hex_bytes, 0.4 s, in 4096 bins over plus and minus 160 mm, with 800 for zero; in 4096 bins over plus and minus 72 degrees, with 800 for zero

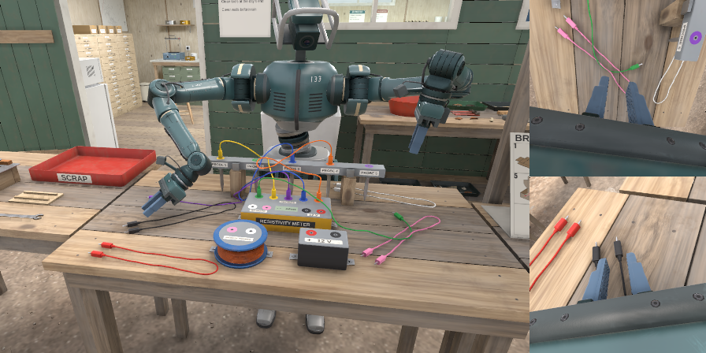R -353 495 889, -74 58 -34, -41 0 91, 26. L 392 281 843, -16 98 6, 31 -1 95, 26. Base. Camera 539, 0 40 92, 100 0 0

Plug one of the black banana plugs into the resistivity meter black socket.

8748039817F080E803C3A800800800800800800C3E800800800
